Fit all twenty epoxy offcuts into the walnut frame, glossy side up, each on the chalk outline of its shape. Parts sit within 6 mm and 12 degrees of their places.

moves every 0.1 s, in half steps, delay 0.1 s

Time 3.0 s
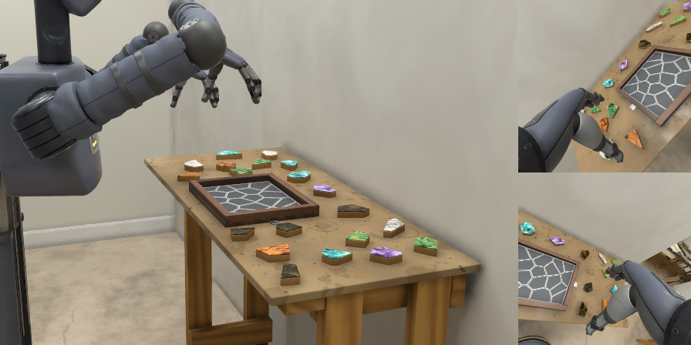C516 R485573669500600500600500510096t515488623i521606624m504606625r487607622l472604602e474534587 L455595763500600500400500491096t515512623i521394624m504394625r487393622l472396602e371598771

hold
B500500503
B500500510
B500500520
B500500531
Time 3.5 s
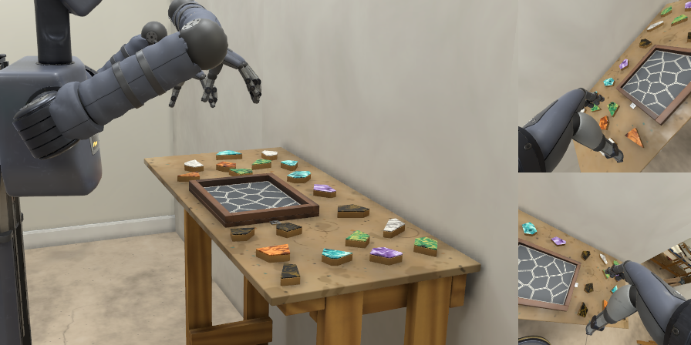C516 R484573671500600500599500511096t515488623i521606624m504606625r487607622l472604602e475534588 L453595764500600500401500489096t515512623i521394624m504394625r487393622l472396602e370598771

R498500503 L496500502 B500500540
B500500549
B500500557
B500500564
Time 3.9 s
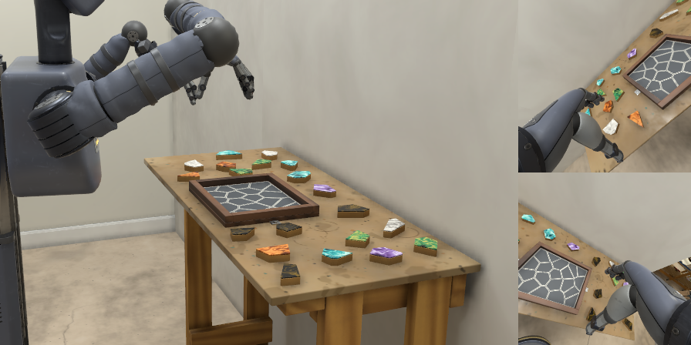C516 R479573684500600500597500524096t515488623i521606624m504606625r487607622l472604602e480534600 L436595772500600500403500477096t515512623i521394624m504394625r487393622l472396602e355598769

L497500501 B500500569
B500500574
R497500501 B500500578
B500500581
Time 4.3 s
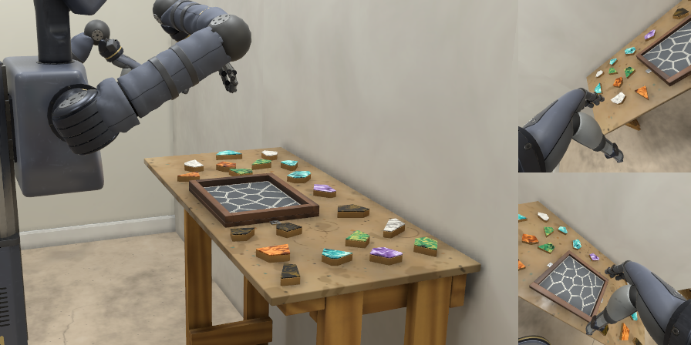C516 R467573704500600500590500544096t515488623i521606624m504606625r487607622l472604602e486534621 L406595781500600500410500457096t515512623i521394624m504394625r487393622l472396602e328598762

B500500582
R500498500 B500500581
B500500580
B500500578
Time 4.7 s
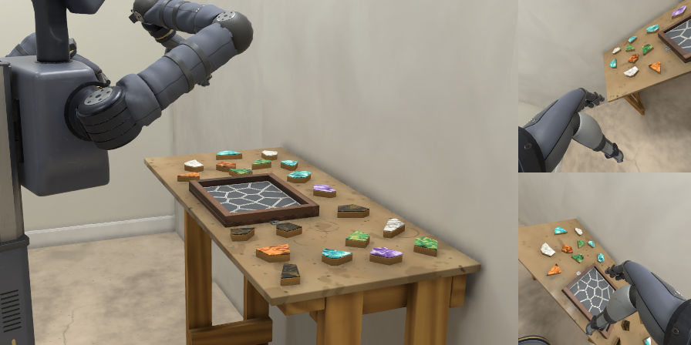C516 R448573724500600500577500564096t515488623i521606624m504606625r487607622l472604602e486534647 L371595784500600500423500436096t515512623i521394624m504394625r487393622l472396602e300598746

B500500574
B500500568
B500500562
R502500497 B500500555
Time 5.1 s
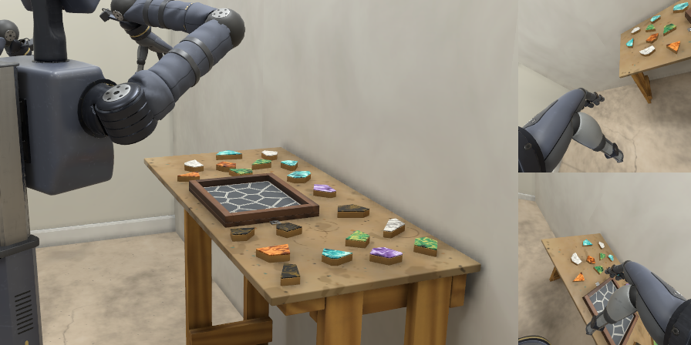C516 R426573737500600500560500580096t515488623i521606624m504606625r487607622l472604602e480534675 L336595777500600500440500420096t515512623i521394624m504394625r487393622l472396602e274598721

B500500547
L503498499 B500500538
R503500499 B500500528
B500500518
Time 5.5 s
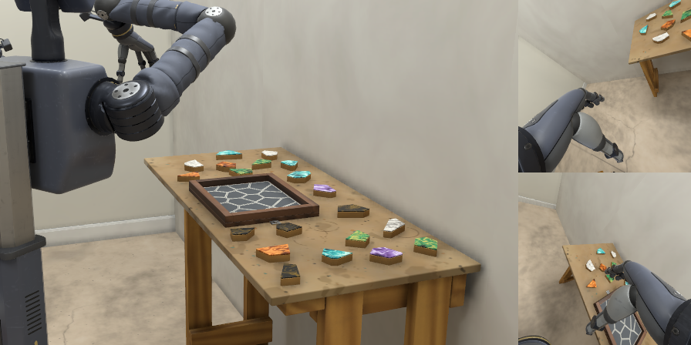C516 R415573742500600500550500586096t515488623i521606624m504606625r487607622l472604602e476534685 L321595772500600500449500414096t515512623i521394624m504394625r487393622l472396602e266598710

L504500501 B500500509
R503500499 B506500502
R503500499 B518500499
B533500499
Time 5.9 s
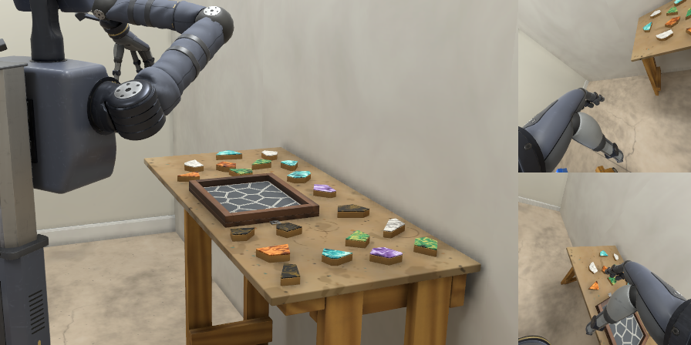C516 R413573743500600500548500588096t515488623i521606624m504606625r487607622l472604602e475534689 L319594771500600501451501413096t515512623i521394624m504394625r487393622l472396602e264598707

B546500500
B555500500
B560500500
B559500500
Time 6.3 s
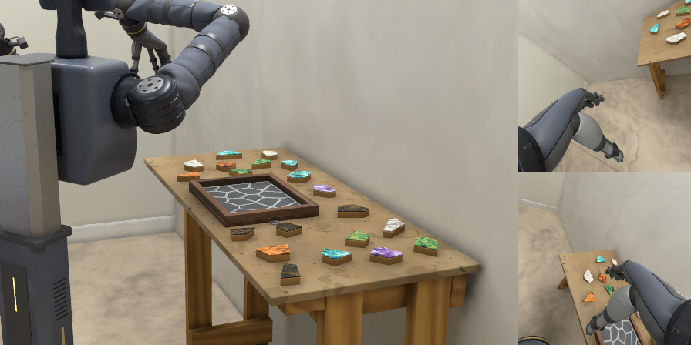C516 R423573762500600500548500588096t515488623i521606624m504606625r487607622l472604602e483534704 L329595790500600500451500413096t515512623i521394624m504394625r487393622l472396602e273598723

B554500501
B544500501
L498498496 B531500500
B516500500
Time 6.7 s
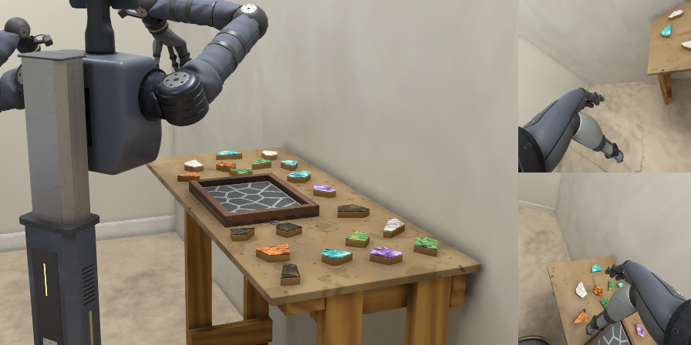C516 R434574782500600499548501588096t515488623i521606624m504606625r487607622l472604602e495534725 L340595809500600500452500413096t515512623i521394624m504394625r487393622l472396602e284598743

B505500497
B500500489
B499500477
R504500501 L503500502 B499500464
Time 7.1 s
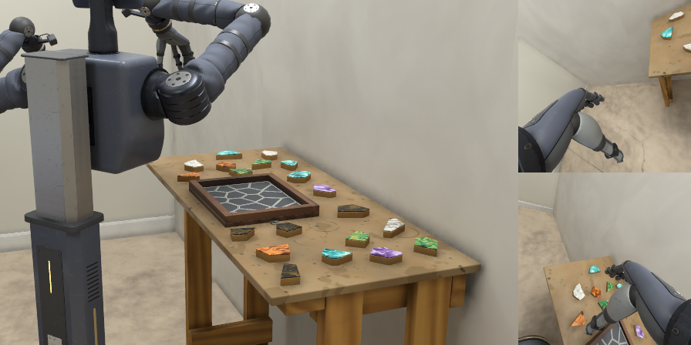C516 R437573781500600500551500586096t515488623i521606624m504606625r487607622l472604602e498534725 L344594812500600501449501414096t515512623i521394624m504394625r487393622l472396602e288598750

B500500454
L506500502 B500500445
R502500497 B500500437
B500500431
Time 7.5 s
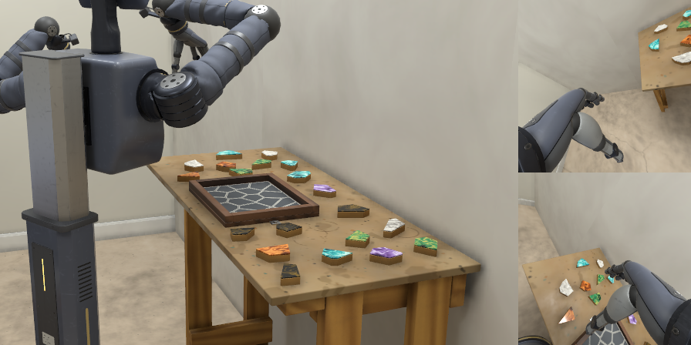C516 R451573776500600500562500579096t515488623i521606624m504606625r487607622l472604602e503534714 L363595819500600500438500422096t515512623i521394624m504394625r487393622l472396602e297598762

L501498498 B500500426
R503500499 B500500422
L503500499 B500500420
B500500420
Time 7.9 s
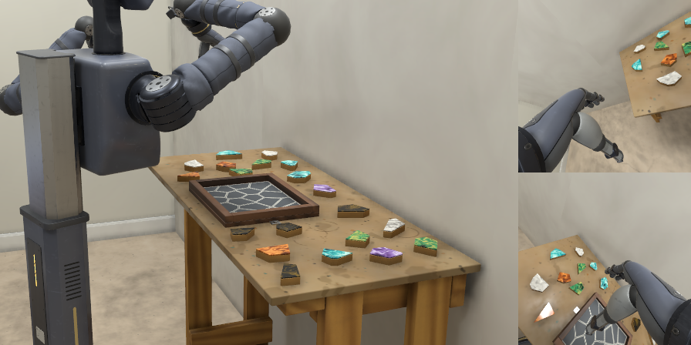C516 R475573760500600500580500560096t515488623i521606624m504606625r487607622l472604602e509534685 L400595824500600500420500440096t515512623i521394624m504394625r487393622l472396602e324598788

B500500422
B500500425
B500500431
B500500438
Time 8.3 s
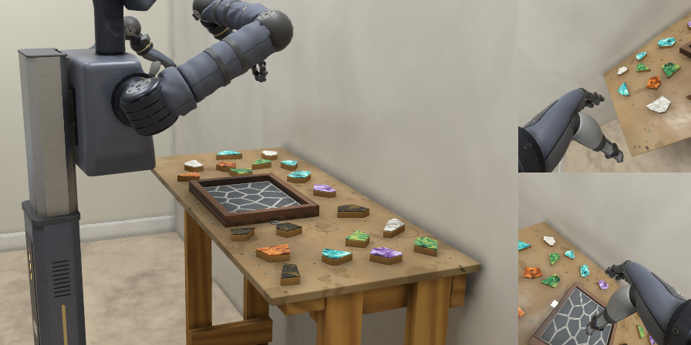C516 R491573741500600500591500541096t515488623i521606624m504606625r487607622l472604602e508534661 L433595820500600500409500459096t515512623i521394624m504394625r487393622l472396602e350598802

B500500446
L497500501 B500500455
R499500502 B500500465
B500500476
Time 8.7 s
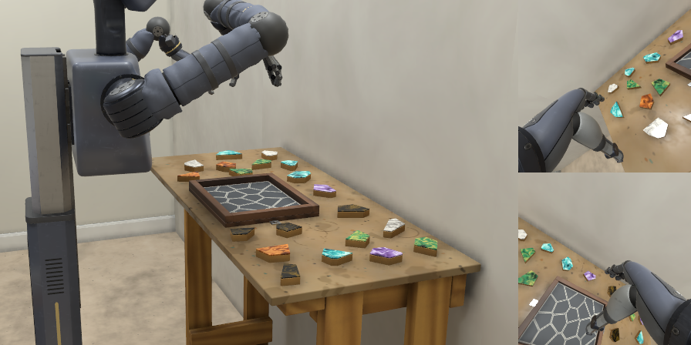C516 R499573728500600500596500528096t515488623i521606624m504606625r487607622l472604602e505534646 L452595814500600500404500472096t515512623i521394624m504394625r487393622l472396602e368598808

R498500503 L496500502 B500500488
hold
hold
hold
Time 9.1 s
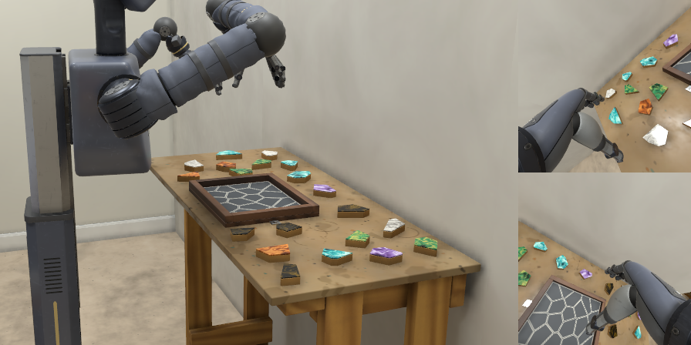C516 R500573726500600500597500526096t515488623i521606624m504606625r487607622l472604602e504534644 L455595813500600500403500474096t515512623i521394624m504394625r487393622l472396602e371598808

hold
hold
hold
Lr500503501
Li501500500m501500500r500525500l501510505
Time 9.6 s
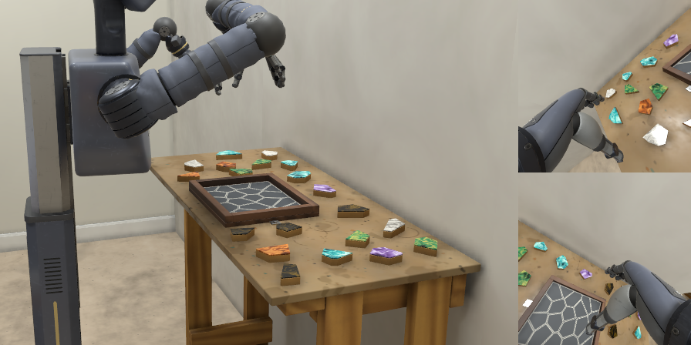C516 R500573726500600500597500526096t515488623i521606624m504606625r487607622l472604602e504534644 L455595813500600500403500474096t515512623i521394624m504394625r487393622l472396602e371598808

Li502500500m502500500r501555484l504540505
Lr502560458l507562484
Li502500500r502539446l506553457
Lr502514464l503526455
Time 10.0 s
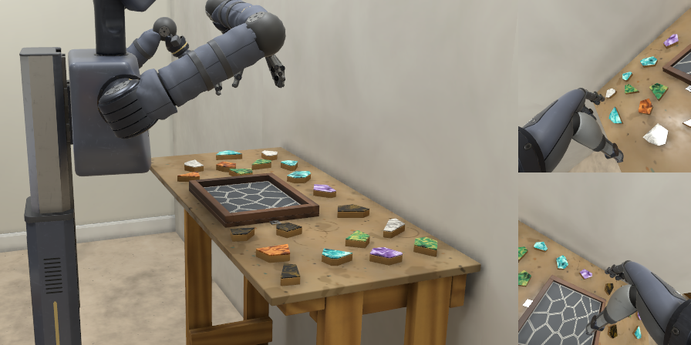C516 R500573726500600500597500526096t515488623i521606624m504606625r487607622l472604602e504534644 L455595814500600500403500474096t515512623i523395624m506394625r489455595l477449600e371598808

Ll500503472
Lr500500498l500500493
Lr500500496l501499496
Ri499500500m500491500r500498500
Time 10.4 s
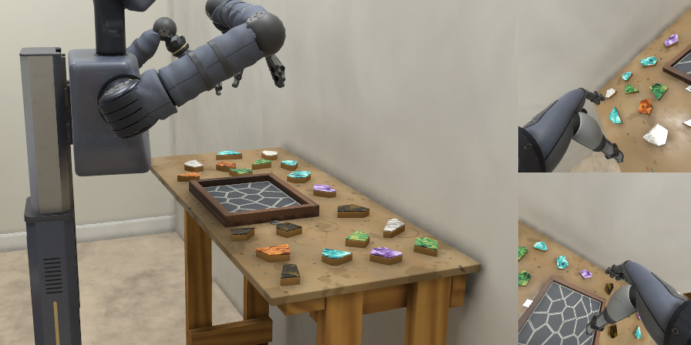C516 R500573726500600500597500526096t515488623i521606624m504606625r487607622l472604602e504534644 L455595814500600500403500474096t515512623i524395624m506394625r490460570l478461562e371598808

Ri497500500m500470494r500475500l501490505 Lr500500498l501500498
Ri495500500m501447474r501445484l504460505 Lr500500499l500500499
Ri495500500m502448453r502440459l507438484
Rm502469456r503460446l506447457
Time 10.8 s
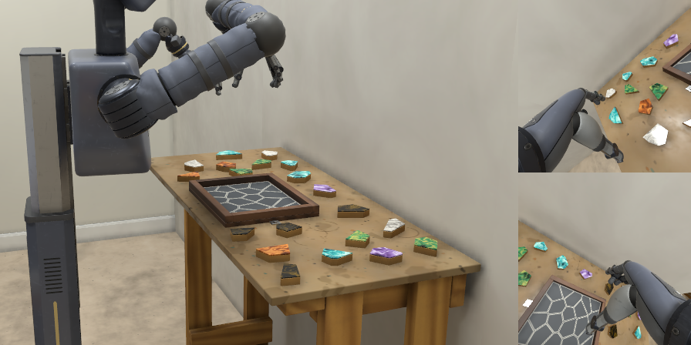C516 R500573726500600500597500526081t515488623i517605624m505563611r488566615l474579610e504534644 L455595814500600500403500474096t515512623i524395624m506394625r490460567l479461560e371598808

Rm501490474r502486464l503474455
Rl500497472
Rr500500498l500500493
Rm500500499r500501496l500501496
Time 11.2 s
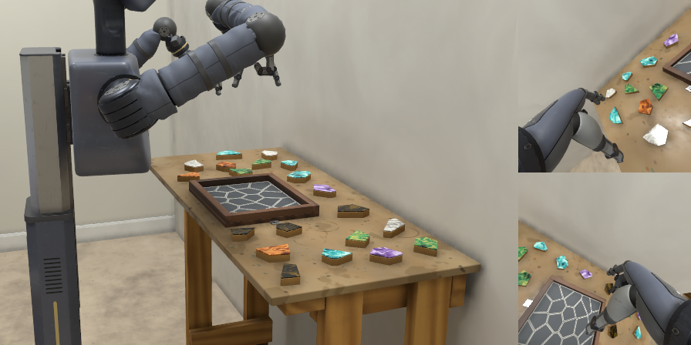C516 R500573726500600500597500526072t515488623i515605624m506544575r490540570l478538563e504534644 L455595814500600500403500474096t515512623i524395624m506394625r490460566l479461559e371598808

hold
Rr500500498l501500498
Rr500500499l501500499
hold
hold
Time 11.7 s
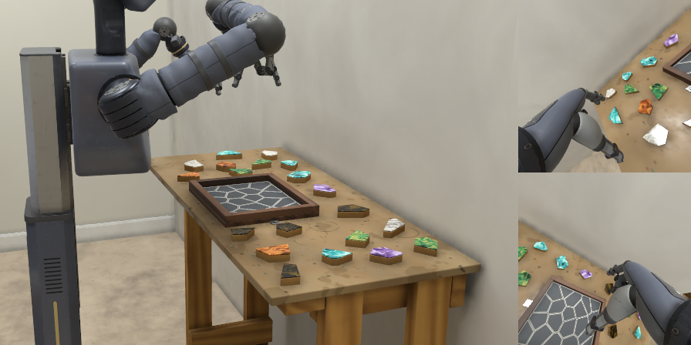C516 R500573726500600500597500526072t515488623i515605624m506544574r490540566l479539559e504534644 L455595814500600500403500474096t515512623i524395624m506394625r490460566l479461559e371598808

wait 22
R497502501502500504500
R493506503504502508500
R488510507510504514500e503502492
R481514511514504522500e503502488
R475514512519506529500e507506483
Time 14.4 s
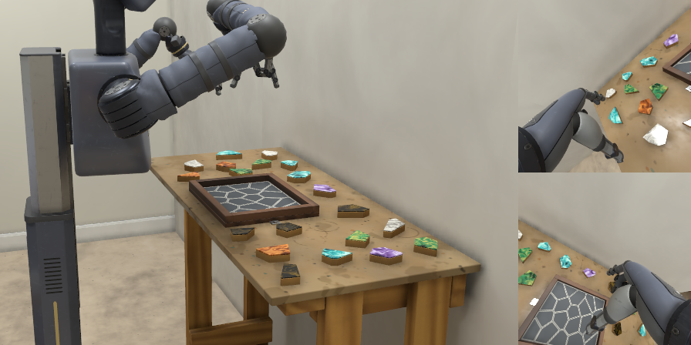C516 R498575727494600504597505525072t515488623i515605624m506544574r490540566l479539559e504535643 L455595814500600500403500474096t515512623i524395624m506394625r490460566l479461559e371598808

R468516515521510538500e509512482
R462512518525514545500e510512478
R457508522528518555500e512516474
R454498522529522560500e513518470
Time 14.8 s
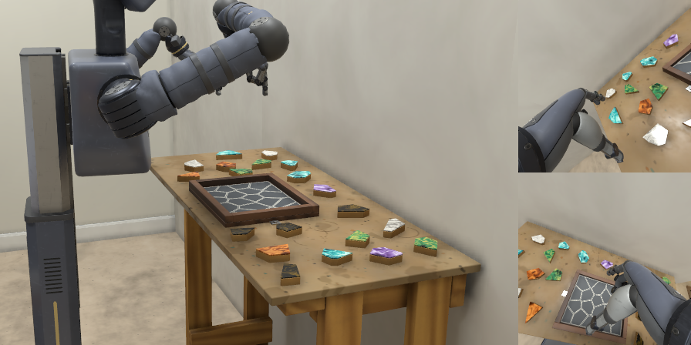C516 R490578732469593520594527521072t515488623i515605624m506544574r490540566l479539559e506537640 L455595814500600500403500474096t515512623i524395624m506394625r490460566l479461559e371598808

R451488523531528569500e513520470
R452474526532534579500e513522466
R459460526530540588500e513522463
R471444526529544594500e511524462
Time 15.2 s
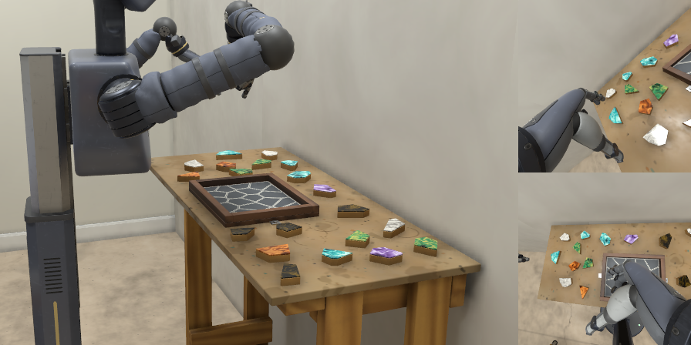C516 R478573739434554552568572513072t515488623i515605624m506544574r490540566l479539559e509542631 L455595814500600500403500474096t515512623i524395624m506394625r490460566l479461559e371598808

R486430524526548602500e511528459
R508420520523552609500e510530456
R536414514520556614500e509532453
R564416509518558620500e508534452
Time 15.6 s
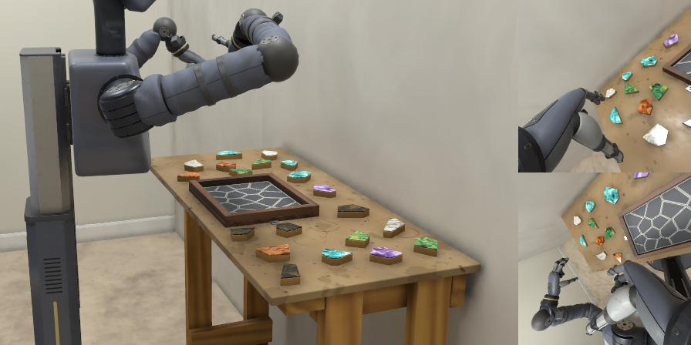C516 R477555745443491582505599515072t515488623i515605624m506544574r490540566l479539559e511547622 L455595814500600500403500474096t515512623i524395624m506394625r490460566l479461559e371598808

R591424501517558626500e505534453
R619440491516558631500e503534452
R641458476515558633500
R655484462517558634500
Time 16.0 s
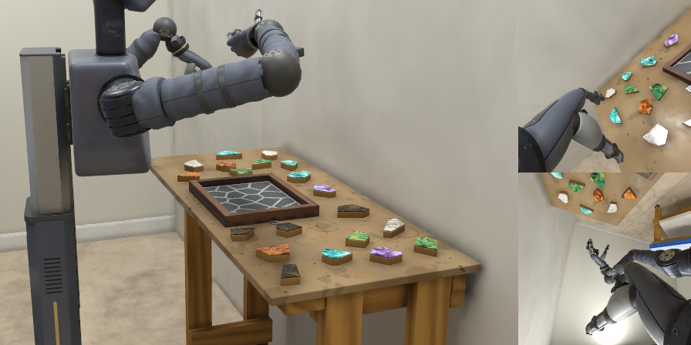C516 R496540746501457590441572535072t515488623i515605624m506544574r490540566l479539559e512552615 L455595814500600500403500474096t515512623i524395624m506394625r490460566l479461559e371598808

R661512446518558632500
R659542431519558630500
R652568416518560628500
R636588404520562621500
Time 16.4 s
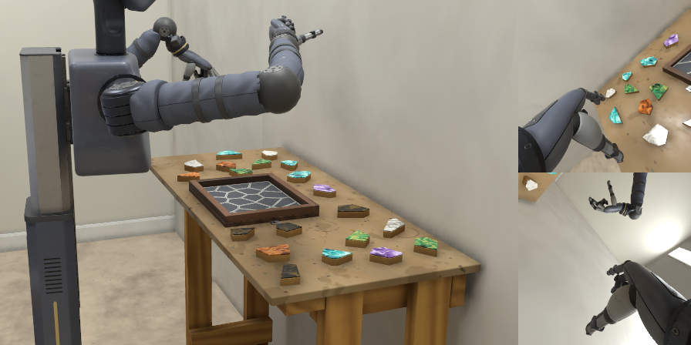C516 R537545732575492566434485574072t515488623i515605624m506544574r490540566l479539559e510560602 L455595814500600500403500474096t515512623i524395624m506394625r490460566l479461559e371598808

R617604390520564614500
R593618379520564607500e481522446
R569622371518564599500e476514446
R546620370515564589500e475514447
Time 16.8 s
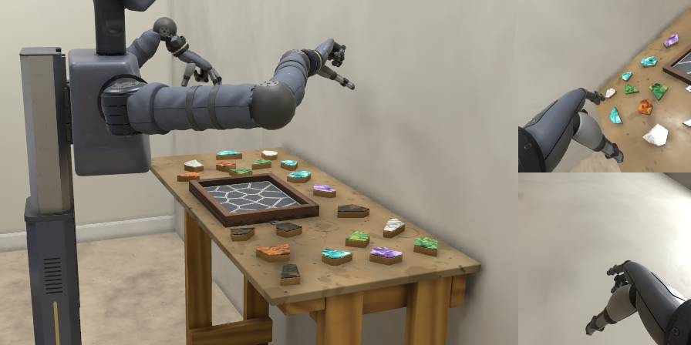C516 R559566710581547535495446584072t515488623i515605624m506544574r490540566l479539559e507564594 L455595814500600500403500474096t515512623i524395624m506394625r490460566l479461559e371598808

R521616375511562582500e477512456
R501608383508560575500e478510461
R487598393506556567500e478512464
R477586405503550557500e479506469
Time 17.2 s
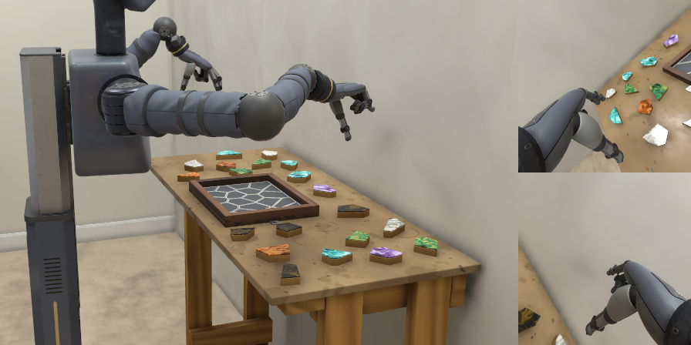C516 R563593682549586511563456565072t515488623i515605624m506544574r490540566l479539559e502567583 L455595813500600500403500474096t515512623i524395624m506394625r490460566l479461559e371598808

R470572415501544549500
R468556428499540540500
R470546441498532535500
R474534456498524528500
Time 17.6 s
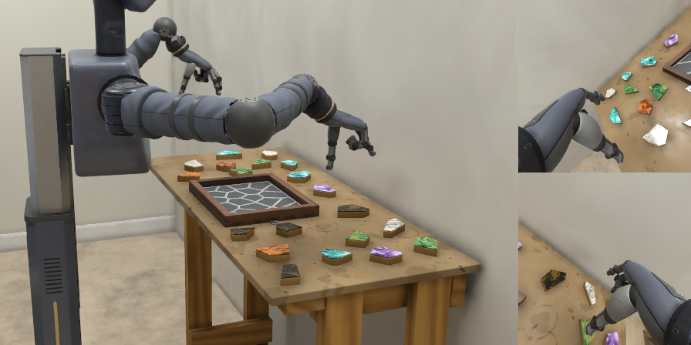C516 R556610663516599502592485537072t515488623i515605624m506544574r490540566l479539559e498569577 L455595813500600500403500474096t515512623i524395624m506394625r490460566l479461559e371598808

R481524468499518519500
R486514481498512511500
R494506491
R498500499499500502500
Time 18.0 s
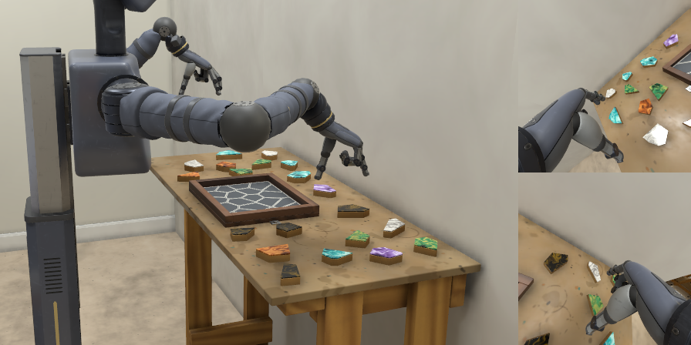C516 R551615656501600500597499523072t515488623i515605624m506544574r490540566l479539559e496570574 L455595813500600500403500474096t515512623i524395624m506394625r490460566l479461559e371598808

hold
hold
hold
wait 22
L500518493500504500500t500498501i500503501m500502500
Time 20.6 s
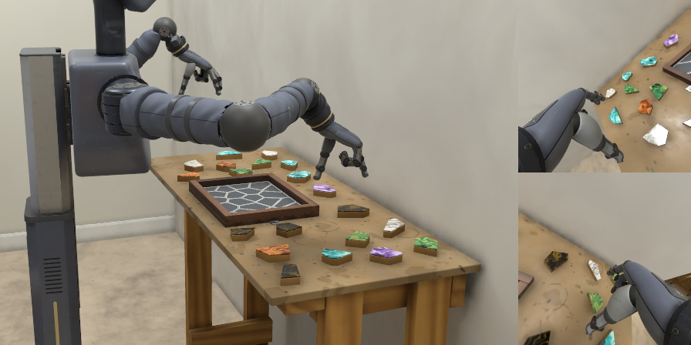C516 R551615656500600500597500523072t515488623i515605624m506544574r490540566l479539559e496570575 L455595813500600500403500474096t515512623i524395624m506394625r490460566l479461559e371598808

L499540483500510500500t500490501i500513501m500510500
L498564463500522500500t500489501i500515501m500512500
R500500500 L497580440500536500500t500487501i500512500m500512500
L497586418500548500500t500488500i500510500m500512500
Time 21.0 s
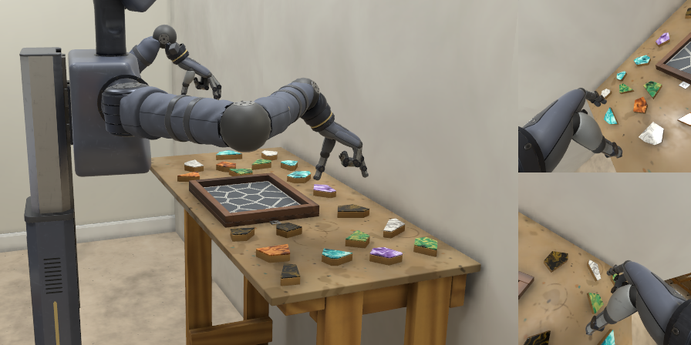C516 R551615656500600500597500523072t515488623i515605624m506544574r490540566l479539559e496570575 L455602810500600501402500482085t515504624i524406626m506402625r490460566l479461559e368603805

L496582406500556500500t500488500i500504500m500512500e471536461
L496574401498560499500t500495500i500504500m500505500
L496570401498560499500t500495500i500504500m501505500
L497570407498556499500i500501500m500501500r500500499
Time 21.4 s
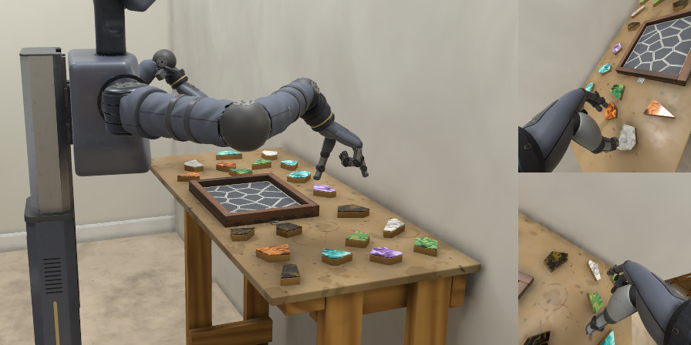C516 R551615656500600500597500523072t515488623i515605624m506544574r490540566l479539559e496570575 L454620791500600501402500521061t515491624i524414626m506415625r490460566l479461559e363611797

L497572411499552502500t500493500i500502500m500503500r500500497l500500498
L496570427499544502500t499500500m500501500r500499500l500500501
L498562446498534499500t500496500i500504500m500503500r500499499l500500499
L499546468498520499500t500502500i500501500m500501500r500500501l500500501
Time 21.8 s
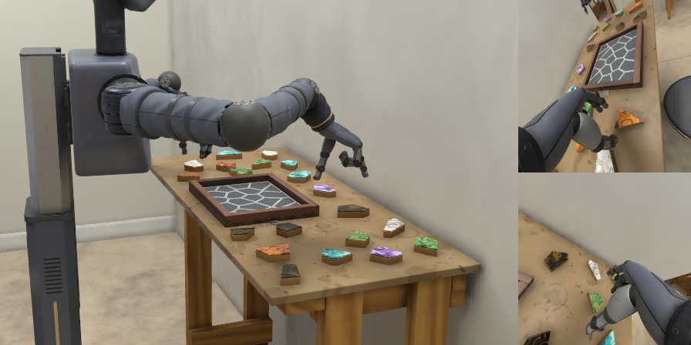C516 R551615656500600500597500523072t515488623i515605624m506544574r490540566l479539559e496570575 L453635772499600501418499557055t515487625i524417626m506417625r490460565l479461558e361613795

L498532484500508500500r500500501
L499516494500502500500m500499500
hold
hold
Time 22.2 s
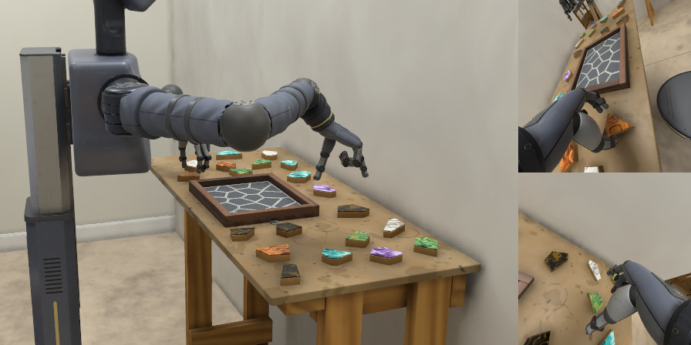C516 R551615656500600500597500523072t515488623i515605624m506544574r490540566l479539559e496570575 L453643767500600500423500564055t515488625i524418626m506418625r490460566l478461559e360614794

hold
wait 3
L500508500t500495500i500505500m500505500
L500514500
L500520500t500495500i500505500m500505500
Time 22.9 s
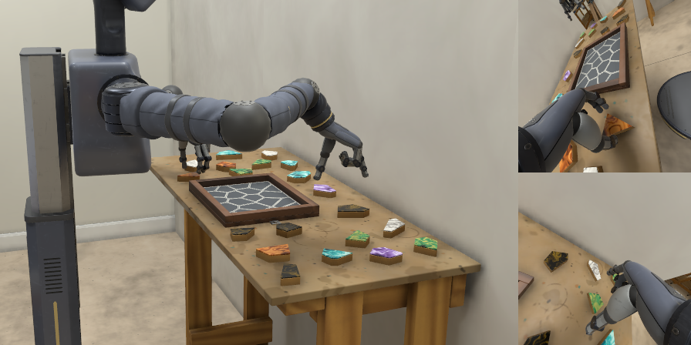C516 R551615656500600500597500523072t515488623i515605624m506544574r490540566l479539559e496570575 L453644767500600500423500564049t515485625i524422626m506421625r490460566l478461559e360615793

L500522500t500496500i500506500m500505500
L500518500t500496500i500506500m500505500
L500514500t500496500i500506500m500505500
L500510500t500499500i500506500m500505500
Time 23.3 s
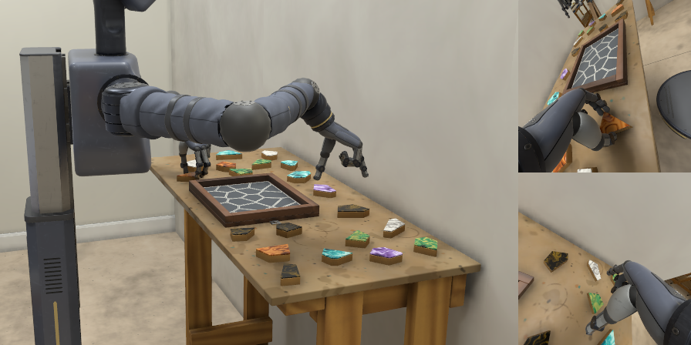C516 R551615656500600500597500523072t515488623i515605624m506544574r490540566l479539559e496570575 L453648767500600500423500564040t515482625i524427626m506426625r490460566l478461559e360615792

Lt500497499i500502499m500501499
Lt501492499i499503499m500502499r500500497l501500498
hold
Lt501492499i499504500m500503500r500500497l501500497
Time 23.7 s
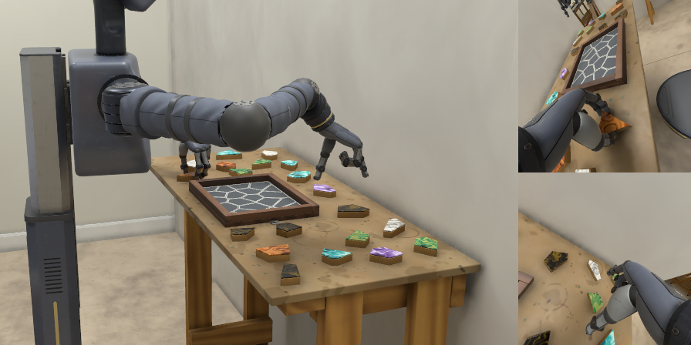C516 R551615656500600500597500523072t515488623i515605624m506544574r490540566l479539559e496570575 L453649767500600500423500564038t515481624i524429625m506427625r490460564l479461558e359616792

L500500500r500500497
Li499504499r500500497l500500498
Lt500493499m500503499r500500497l500500498
hold
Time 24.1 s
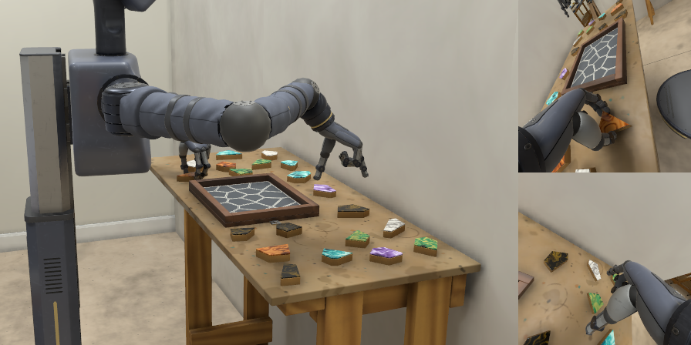C516 R551615656500600500597500523072t515488623i515605624m506544574r490540566l479539559e496570575 L453649767500600500423500564037t515481624i524429625m506428625r490460560l479461555e359616792

Lr500499497l500499498
hold
hold
Lr499499499l500499499
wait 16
R508512503500506500500t500504501i500490502 L504482493500508500500
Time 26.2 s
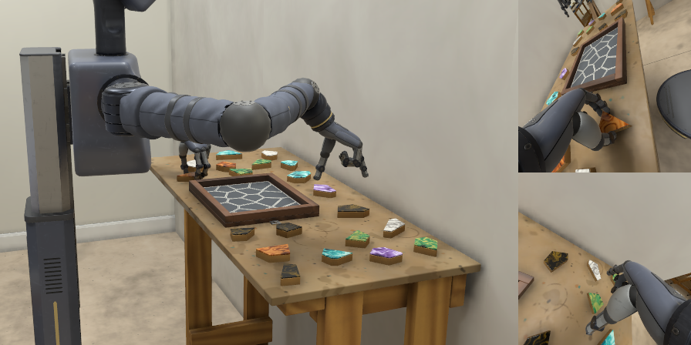C516 R551615656500600500597500523072t515488623i515605624m506544574r490540566l479539559e496570575 L453649767500600500423500564037t515481624i524429625m506428625r490458558l478459553e359616792

R518524505500512500500t500512502i500483502 L511462483502516501500
R537534510500522500500t500511501i500484501 L523450469503528502500
R553536514500532500500t500513500i500489500 L532448456503538502500e587432587
R559536516500536500500t500510500i500489500 L533450450505544503500e602404592
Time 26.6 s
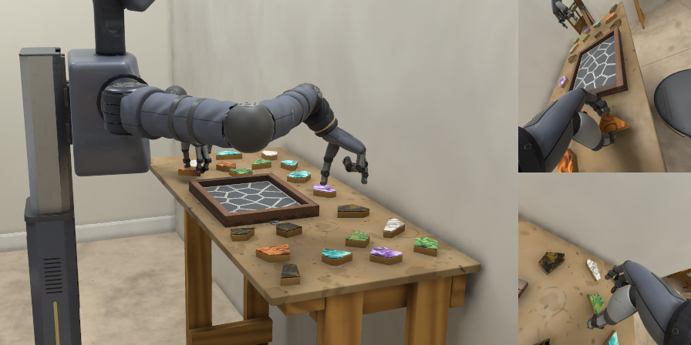C516 R556621657500600500599500511052t515499625i515589626m506544574r490540566l479539559e501572581 L456641763499600502434498575037t515481624i524429625m506428625r490458558l478459553e372607805

R549530513500530500500t500511500i500495500 L528466458504536505500
R535522509501524498500t500512500i500496500 L521482473502526504500e570440539
R524516507501520498500t500501500 L517492478500522500500e554498512
R524514507500518500500t500503500i500493500m500500498r500500498l500500499 L518494476501522498500e553540499
